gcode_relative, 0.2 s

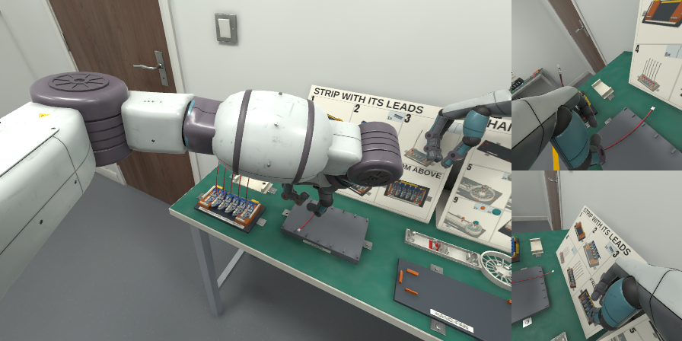R 764 -381 197, -24 19 -95, 94 31 -17, 15, tips 21 40 153, 30 75 154, 6 75 154. L 681 -67 81, 1 -1 -100, -57 -82 0, 4, tips 24 -40 133, 27 -76 135, 9 -54 93. Base. Camera 243 8 529, 79 8 -61, 10 -100 0

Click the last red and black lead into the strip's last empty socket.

T1 G91 G1 X0.0 Y0.0 Z0.0 A0.0 B0.0 C0.0 S14.2
T2 G91 G1 X15.0 Y-17.8 Z-20.5 A0.4 B0.6 C3.8 S4.3
